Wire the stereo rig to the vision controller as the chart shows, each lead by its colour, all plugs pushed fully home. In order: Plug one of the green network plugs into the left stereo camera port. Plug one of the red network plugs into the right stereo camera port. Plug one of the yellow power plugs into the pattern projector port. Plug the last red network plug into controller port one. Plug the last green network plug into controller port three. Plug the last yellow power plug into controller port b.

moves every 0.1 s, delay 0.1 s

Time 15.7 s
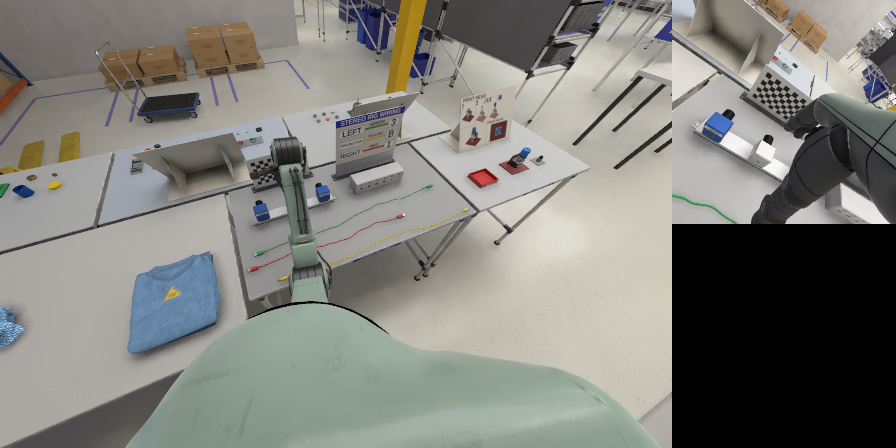C554 R453649393500600500466500594115t519487648i527625649m505626650r484626645e481648302 E480554

hold
Rm500498500
Ri497500500m500477498r500488501
Ri495500500m501448482r500451492
Ri493500499m502436455r502430465
Rm502455450r503442438
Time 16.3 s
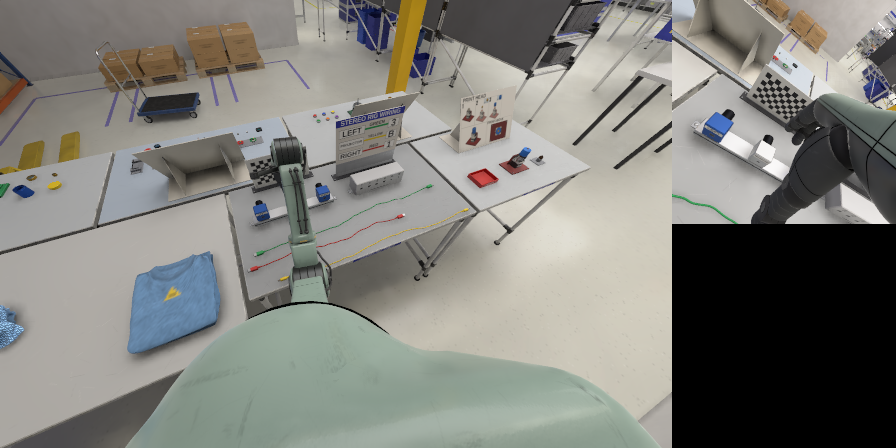C554 R453649393500600500466500594105t519487648i524625649m505597646r484605646e481648302 E480554

Rm502482466r503474446
hold
Rm500499492r500500492
hold
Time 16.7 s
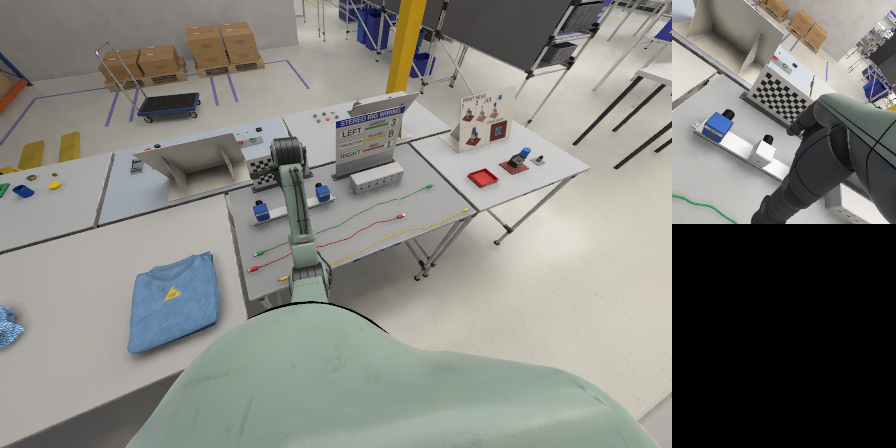C554 R453649393500600500466500594081t520487647i520621650m508553595r486548582e481648302 E480554

R500502500
R500508500e500508500
R500515500e500516501
R500521500e500521500
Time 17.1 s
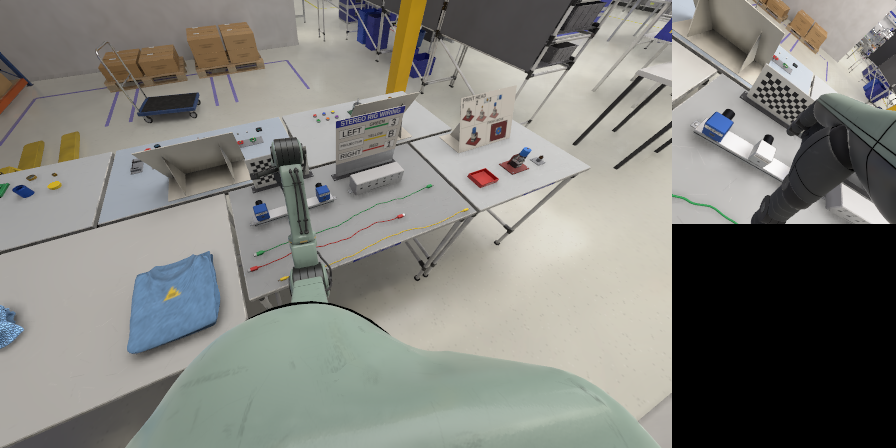C554 R453650393500600500466500594080t520487647i520621650m507552590r486548580e481648302 E480554

R500525500e501523498
R500526500e501523498
R500523500e500522499
R500520500e500521500
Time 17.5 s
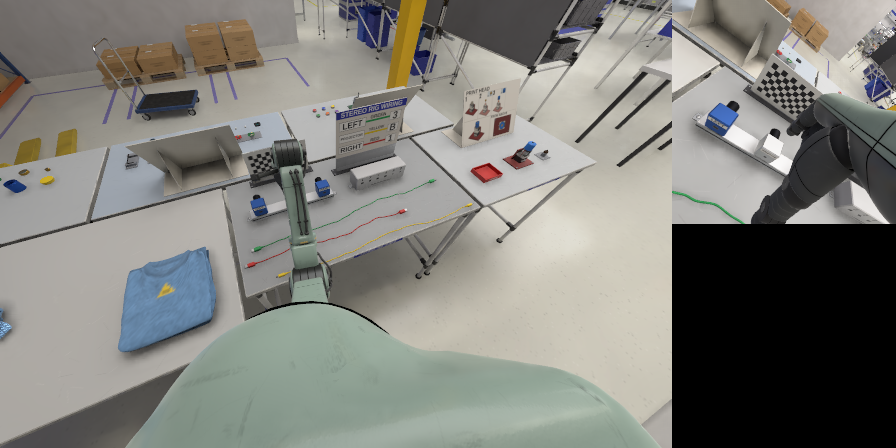C554 R453651393500600500466500594080t520487647i520621650m507552590r486548580e481648302 E480554

R500520500e500521500
R500521500e500521500
R500521500e500521500
R500520500e500520500
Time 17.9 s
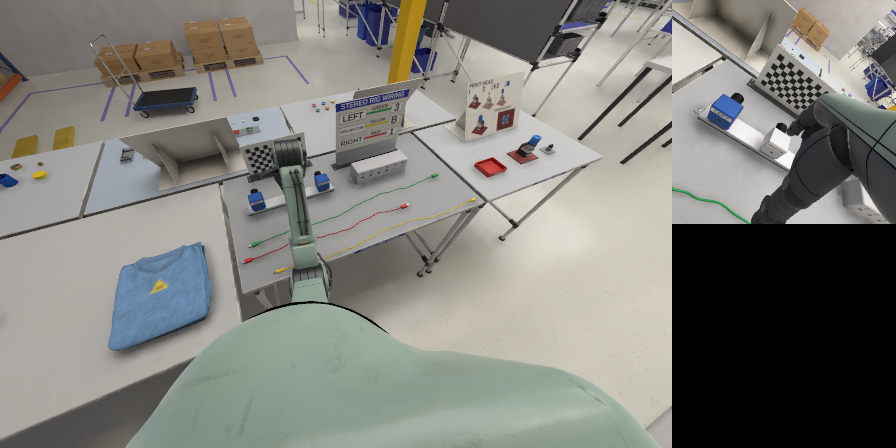C554 R453651393500600500466500594080t520487647i520621650m507552590r486548580e481648302 E480554

R500516500e500518502
R500509500e499514503
hold
hold
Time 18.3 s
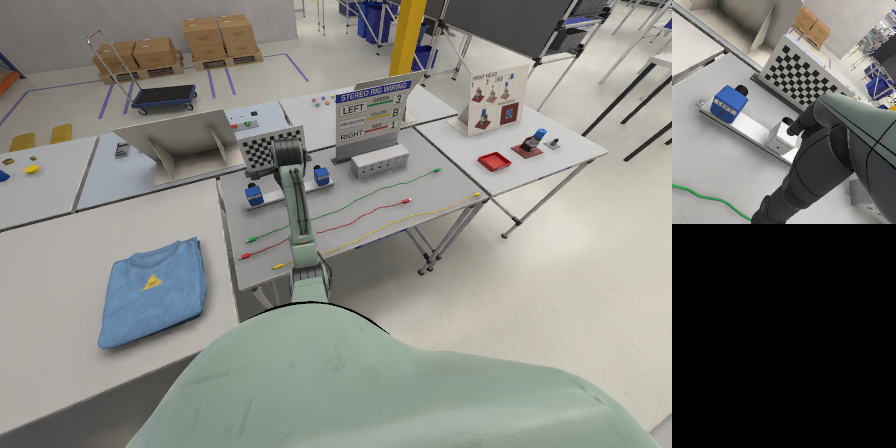C554 R453649393500600500466500594080t520487647i520621650m507552590r486548580e481648302 E480554

hold
hold
hold
R496504494499500502500t500503501i500498500
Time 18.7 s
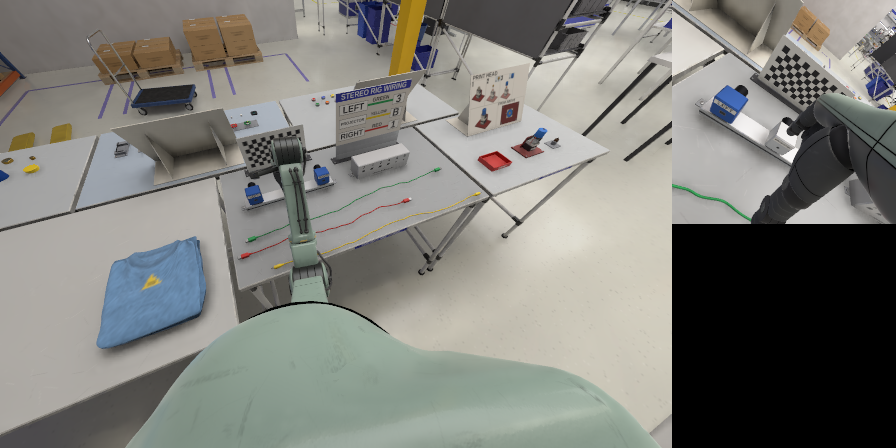C554 R453649393500600500466500594080t520487647i520621650m507552590r486548580e481648303 E480554

R492508488498500504500t500506501i500494500
R488512483497499507500t500509501i500492500
R486515480496499511500t500510500i500493499
R485517479495499513500t500510500i500493499
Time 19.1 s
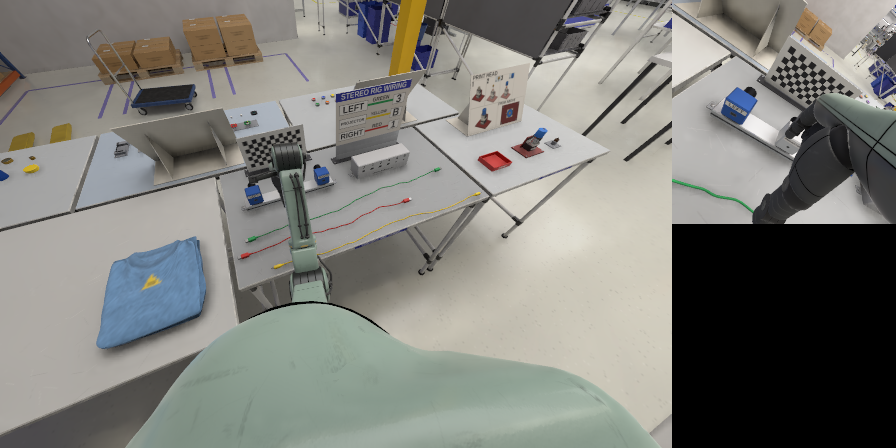C554 R449652389494600497465500594070t520493649i520613651m507552590r486548580e482650299 E480554

R485517479495499515500t500510500i500491500
R485518479494499516500t500511500i500490500
R486519479494499516500t500511500i500490500
R486521479494499515500t500511500i500490500
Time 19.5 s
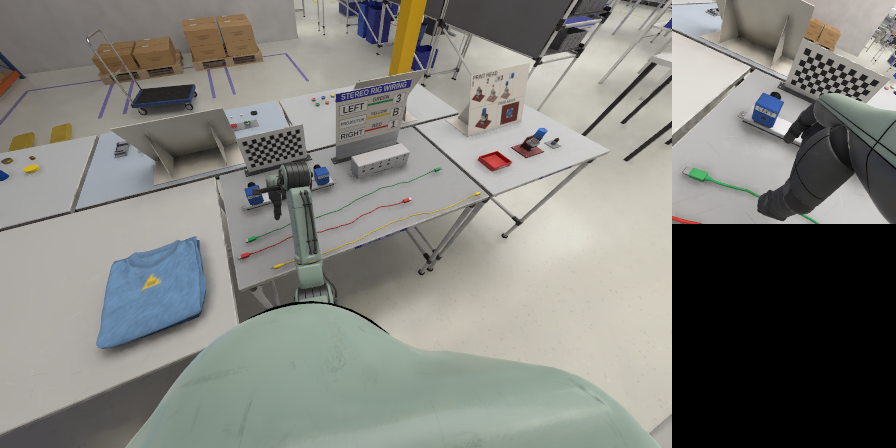C554 R441660379473596490464500593051t520507649i520602650m507552590r486548580e485657290 E480554

R486523480494499515500t500510500i500489500
R487523482494499513500t500510500i500489500
R490522485495499510500t500510500i500489500
R494519490497499507500t500510500i500495500
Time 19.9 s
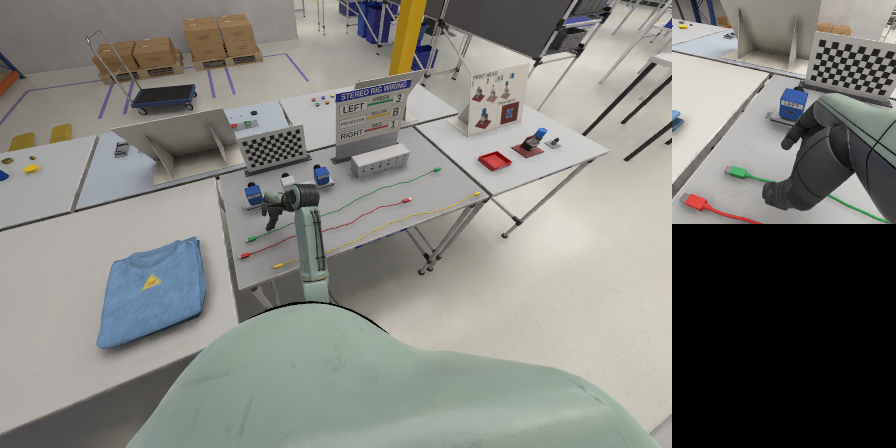C554 R434669370453586481462500593032t520520649i520589650m507552590r486548580e488662279 E480554

R497514495499500505500t500504500
R499508498t500508498i501488497m500500498r500500498
Rt500499500i500498500m501500500r500500499
Rt500502500
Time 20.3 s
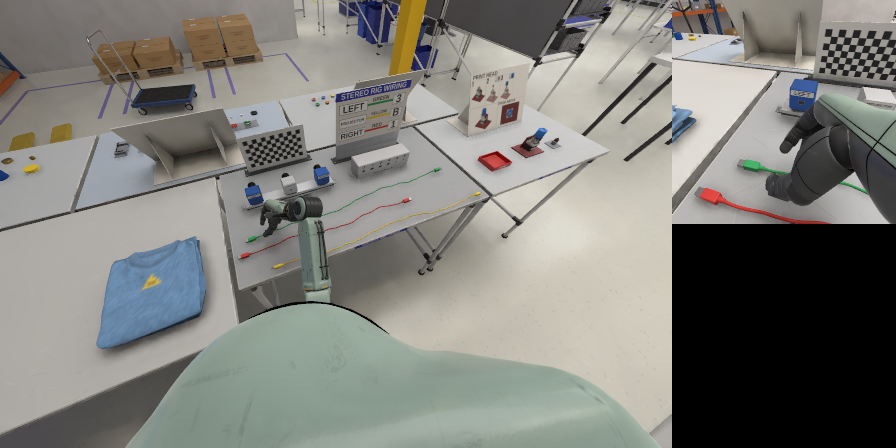C554 R432675367447582478462500592018t520529648i520581650m508552589r486548580e489664274 E480554

Rt501510498i501492498m500500499r500500499
R499500500t500501500i500501500m499500500r500500501
R493502499500499500500t499499501
R486504498
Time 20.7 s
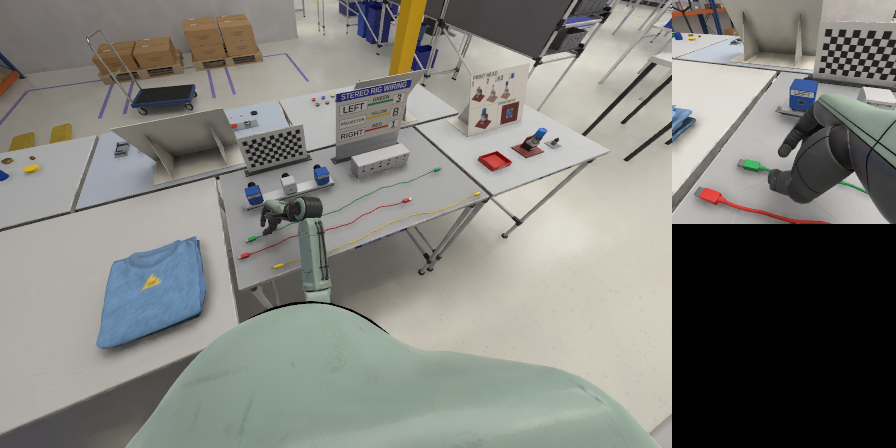C554 R432675367447582478462500592009t520536647i521575649m508552588r487548579e489664274 E480554

R478508496500499500500
R474513495
R478517496500499500500
R485518497
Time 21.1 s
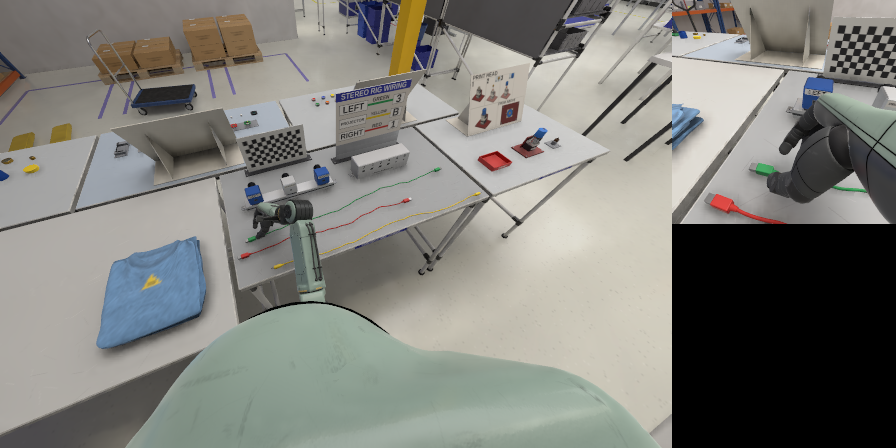C554 R423678365448582477460500592016t519531649i521581650m508552589r486548580e487664273 E480554

R492516498
R496513499
R498509500
R500505500
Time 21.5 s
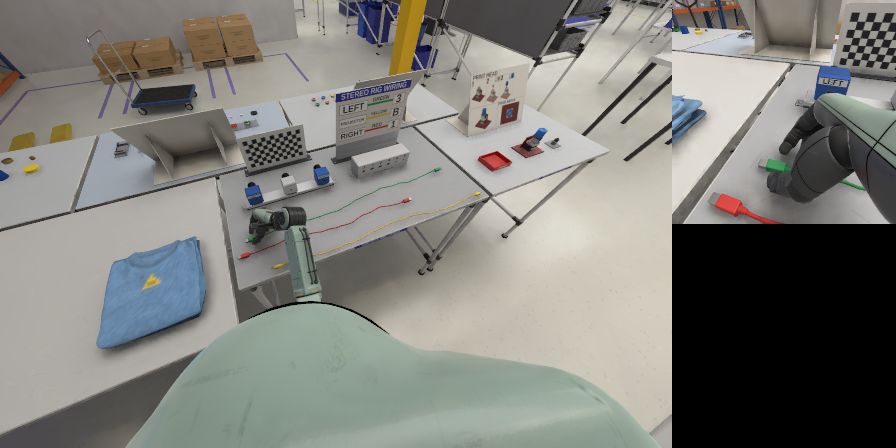C554 R419686364448582477460500591016t519531649i521581650m508552589r486548580e486665271 E480554

R500503500
hold
hold
R499503500499500500500
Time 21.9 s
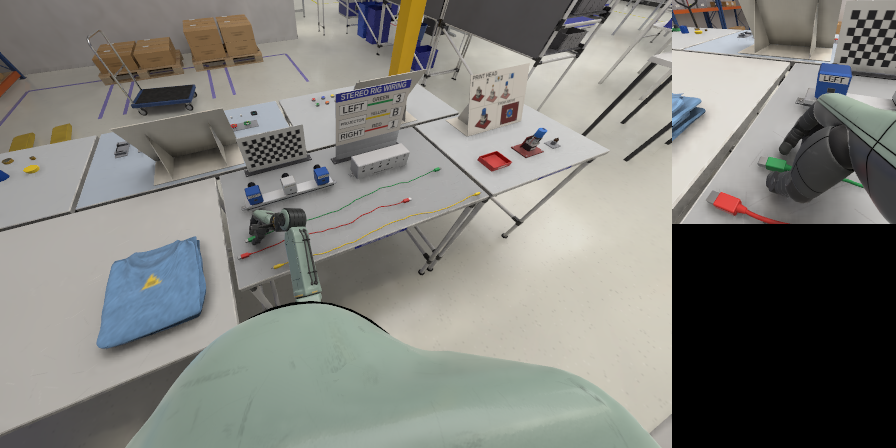C554 R419687365448582477460500591016t520531649i521581650m508552589r486548580e486665271 E480554

R499503500498500499500t499503499i499499500
R499503500t499506499i500496500
Rt499506500
Ri500496500
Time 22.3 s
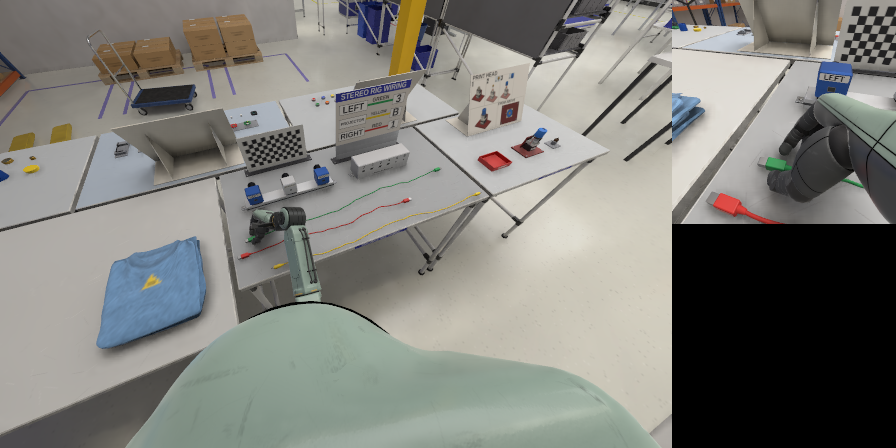C554 R419687365448582476460502592012t520535648i521579650m508552589r486548580e485664272 E480554

Rt499503500i500495500
Rt499504500i500496500
Rt499504500i500495500
Rt499505500i501495500
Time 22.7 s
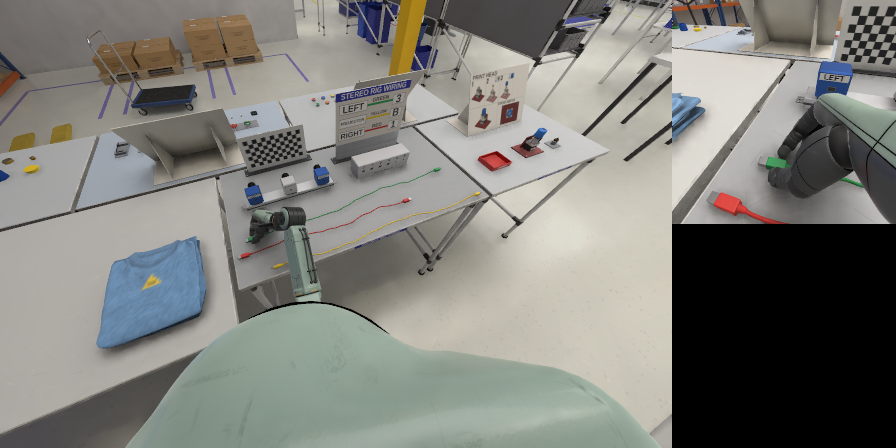C554 R419687365448582475460502591006t520538649i521574650m508552589r486548580e485664272 E480554

Rt499506499i501495500
Rt499506499i501495500
Rt499506498i500495498r500500499
Rt500515495i502487495m501500497r500500497
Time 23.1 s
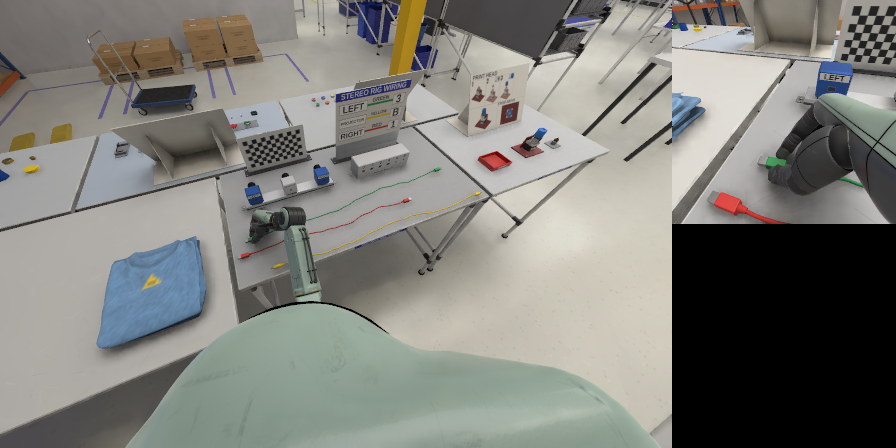C554 R419687365448582475460502591002t521540649i522571651m507552589r486548580e485664272 E480554

Rt501523492i503480492m501500496r500500496
Rt501524491i504480492r500500496
Ri504479492m500500496r500500496
Rm500500496r500500497
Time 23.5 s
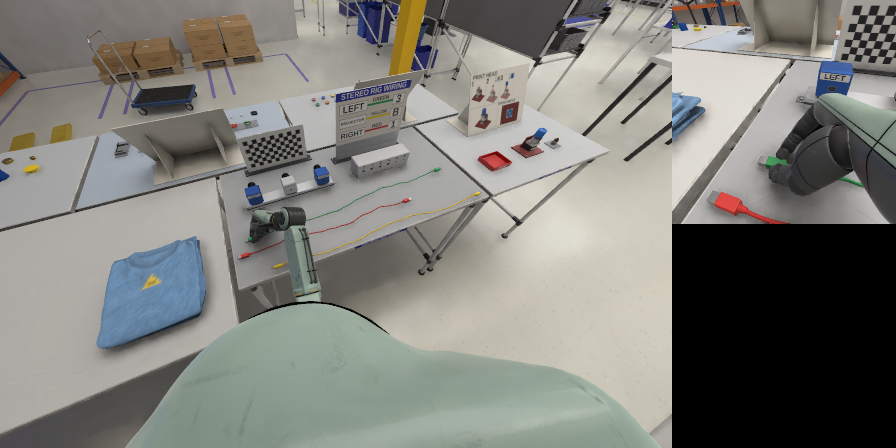C554 R419687365448582475460502591000t521542648i522570650m508552585r487548575e485664272 E480554

Rm500500496r500501497
Rt501522492m500500496r500501497
hold
R500501501m500500496r500501497
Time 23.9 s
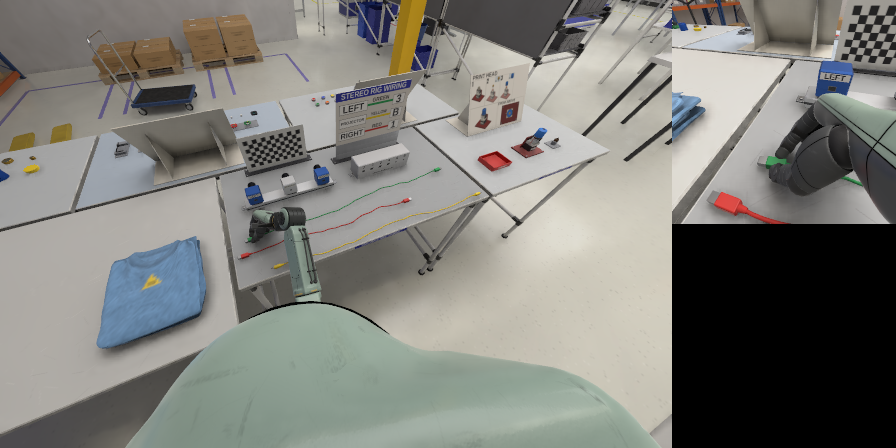C554 R419687365448582475460502591000t521542648i523570650m508552580r486549571e485664272 E480554

R500496501500502500500
R500491500500504500500
R501487500500508500500t501515495i501484494m500502498r500501498
R502487500500513500500t501509498i500490497
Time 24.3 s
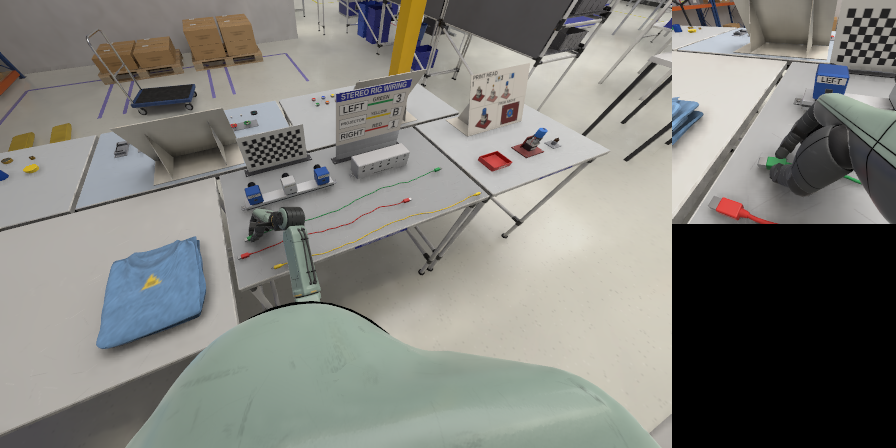C554 R419684365447582478464502593000t520542648i523570650m508552577r486550569e486665271 E480554

R502489501500516500500t502510497i501489496r500502499
R501490501500517500500t502513496i502487495r500501500
R501490503501518500500t502516495i502484494
R501491503501518500500t502518494i503483494
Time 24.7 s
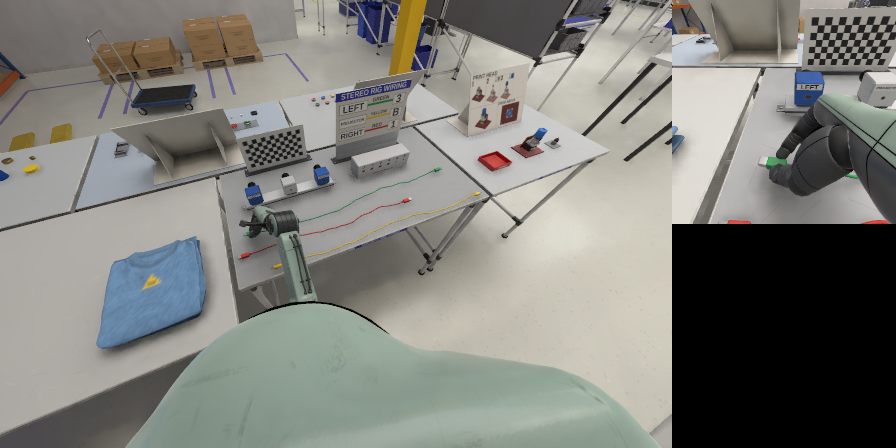C554 R419679366443582491488502599001t520541649i521570650m508554575r486552567e485666266 E480554

R502492503500518500500t502521493i503481493
R502493503500518500500t503523492i504478491
R501494504500517500500t503522492
R501495505500517499500
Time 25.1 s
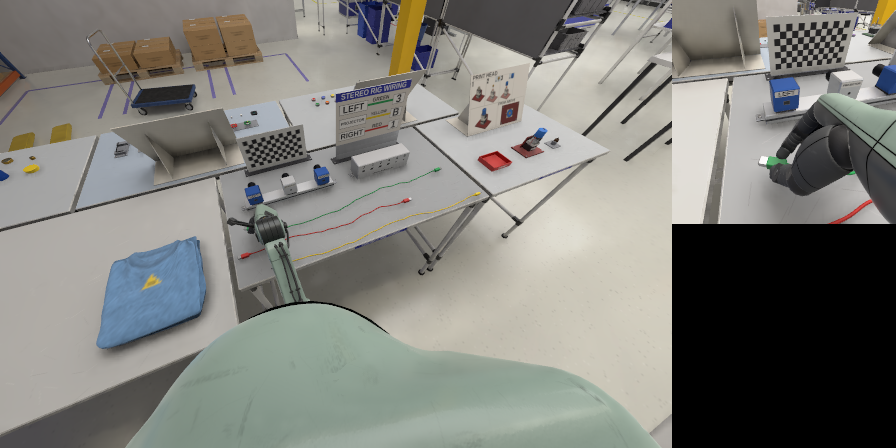C554 R420676368443582508516502599001t520542648i521570650m508554575r486552567e484667262 E480554

R502495505500518499500
R501496505500518500500
R501497506500518500500
R501497506500518499500
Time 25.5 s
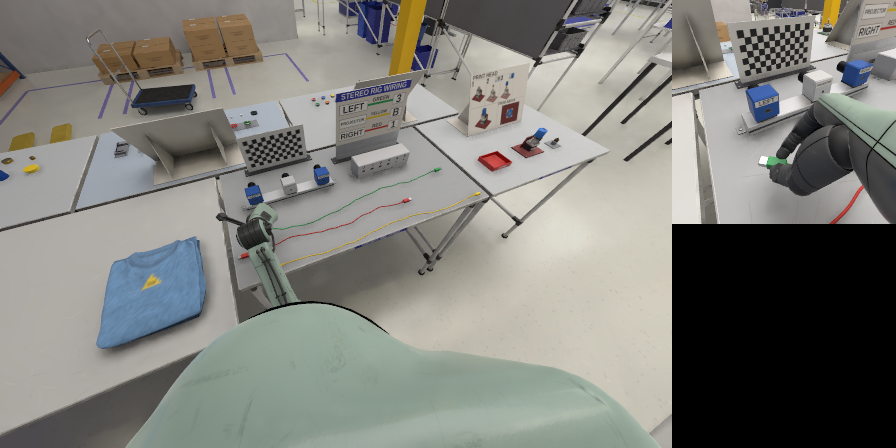C554 R421674371447582523542502591001t520542648i521570650m508554575r486552567e482667262 E480554

R500497506500518499500
R500498507500518500500
R501499507500518500500
R501499508500518499500
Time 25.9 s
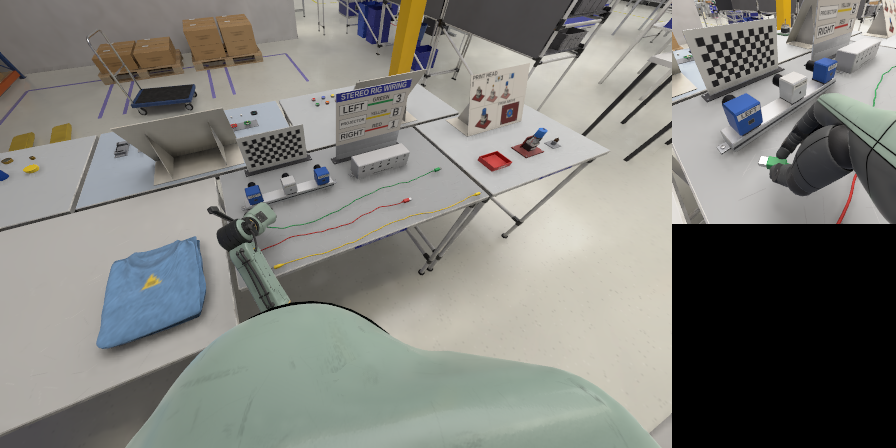C554 R422673375455582537565502576001t520542648i521570650m508554575r486552567e477665265 E480554

R500499508500517499500
R499499509500517499500
R499500509500518500500t503519494i503481493
R499501509500518500500t504520493i504479492
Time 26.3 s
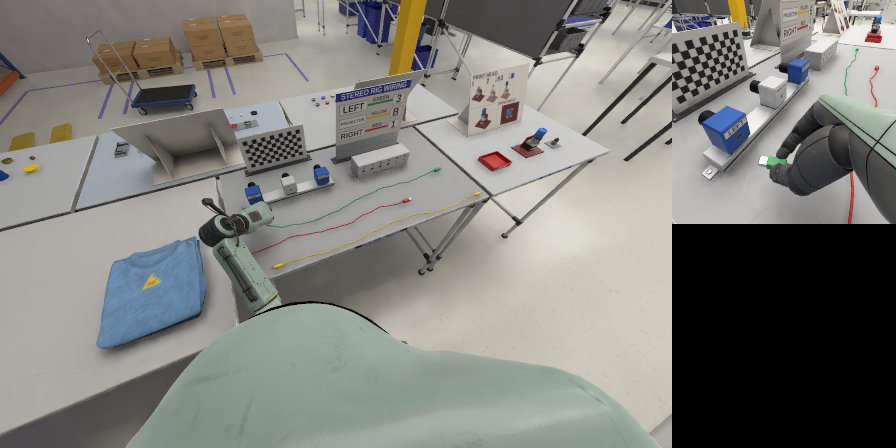C554 R423672379467582547583501556001t520542648i521570650m508554575r486552567e469662270 E480554

R499500509500516499500t504522492i504478491
R499500510499514499500t503522492
R498501509499511500500t502515495i502484494
R498501508500509500500t502509498i501490497
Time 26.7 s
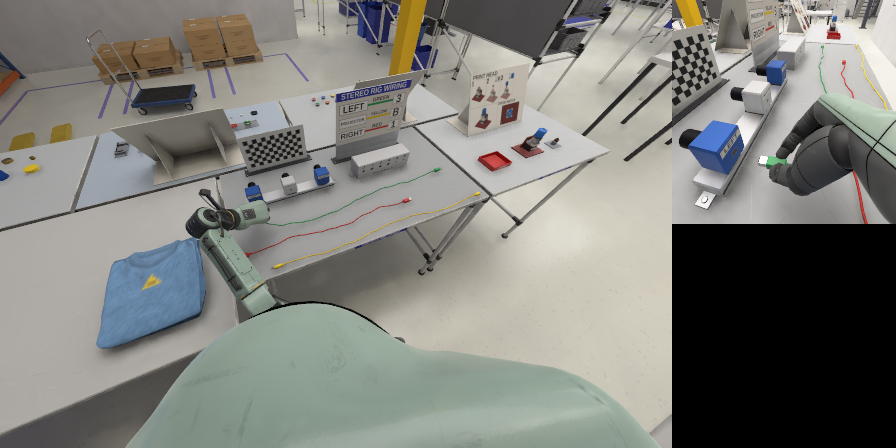C554 R423673383479582554594501535001t521542648i522570650m508554575r486552567e461657277 E480554

R498500507500505500500
R498500507
hold
R500500501
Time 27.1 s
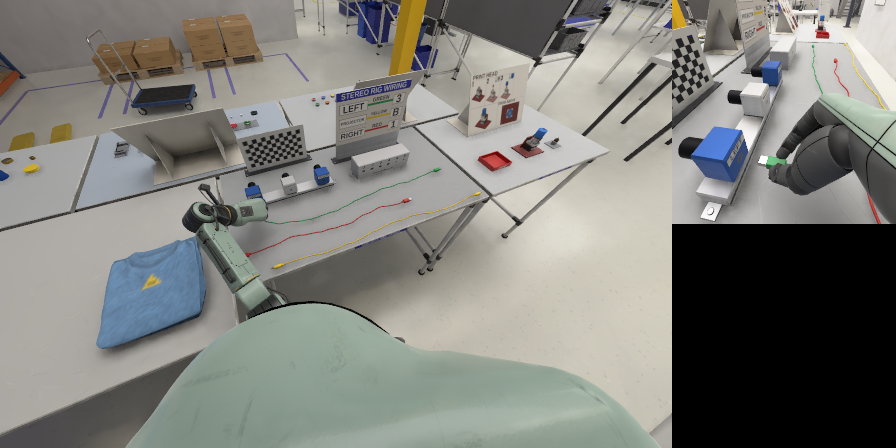C554 R422673387483582555596501529002t521541649i521570650m508554575r486552567e458654281 E480554

hold
hold
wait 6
R499500503
R498501506500499500500
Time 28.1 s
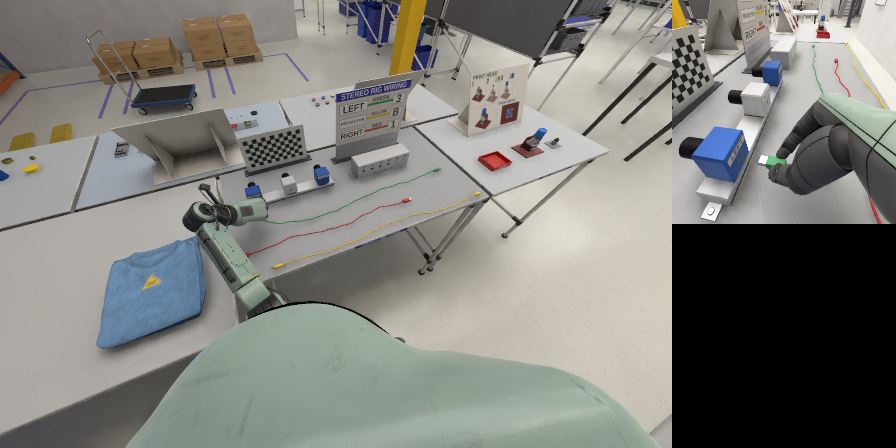C554 R422673387483582555596501529002t521541649i521570650m508554575r486552567e458654281 E480554

R498502508499497500500
R498501509499497500500
R498500509499497500500
R498500507
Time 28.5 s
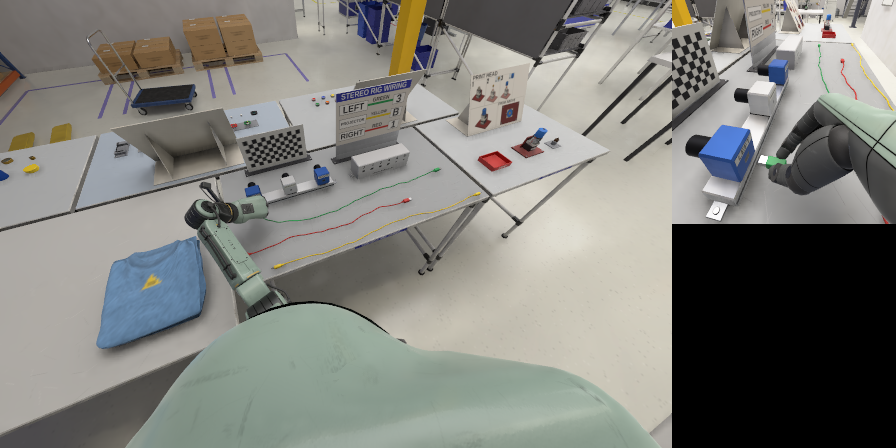C554 R421673390481582553595501532002t521541649i521570650m508554575r486552567e457653283 E480554

R498501506500499500500
R498500506
R498499506
R498500505
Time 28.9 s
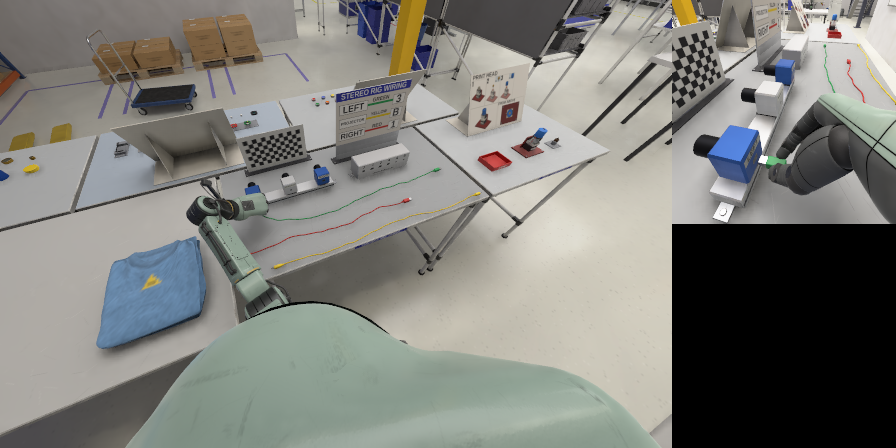C554 R420674393480583552594501534002t521541649i521570650m508554575r486552567e457651285 E480554

R498501504
R498501503
R498500503
R499500503t501511496i502488496
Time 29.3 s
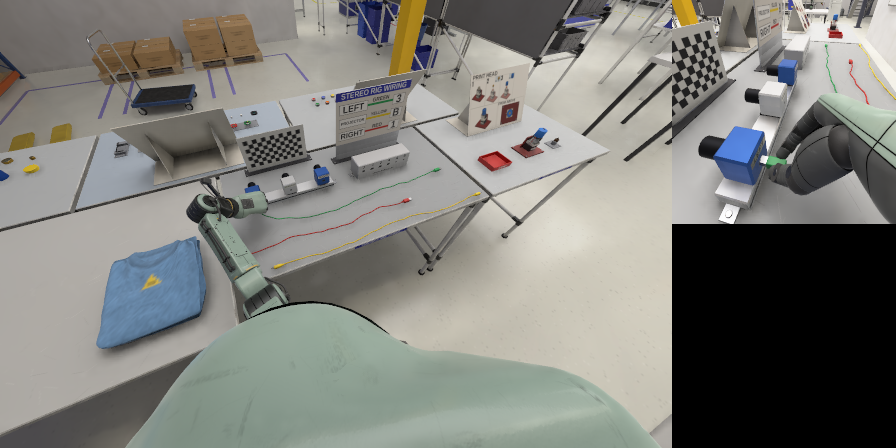C554 R419674395480583553594501534002t521541649i521570650m508554575r486552567e456650287 E480554

Rt501513496i502486495
R499501502t502515495i503484494
Rt503518494i503482493
Rt503520493i503480492
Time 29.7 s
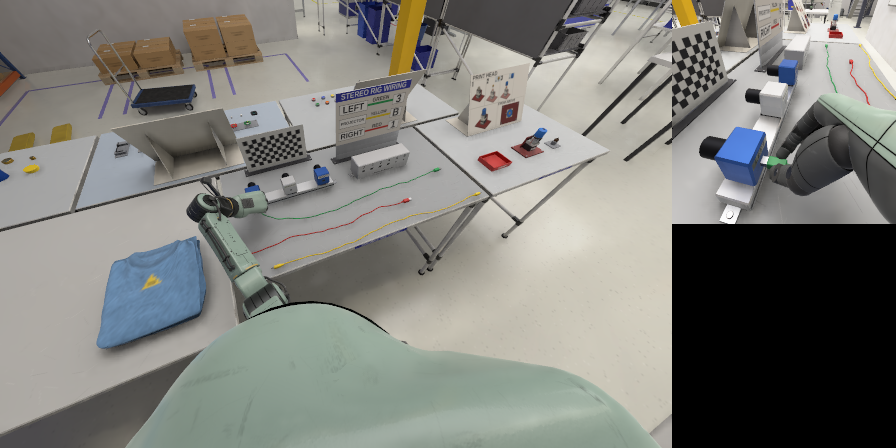C554 R419674395480583552594501534001t520542649i521570650m508554575r486552567e455650287 E480554

Rt504526490i505474489m500500501
R498500503500502500500t505533486i507467484
R497499504500503500500t505534485i507466483
R496500505500504500500
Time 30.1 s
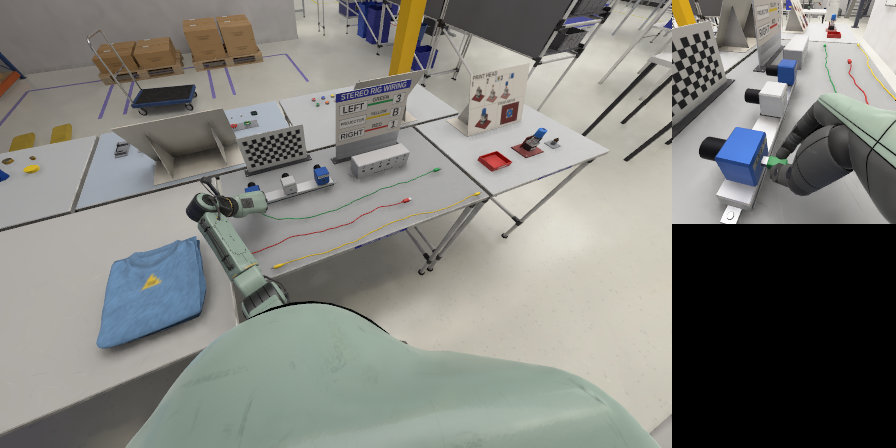C554 R419674396481583553595501532000t520543648i521570650m508554576r486552567e455650288 E480554

R496501506500504500500t506534485
R496501507500503500500
R495501509500503500500
R494502510
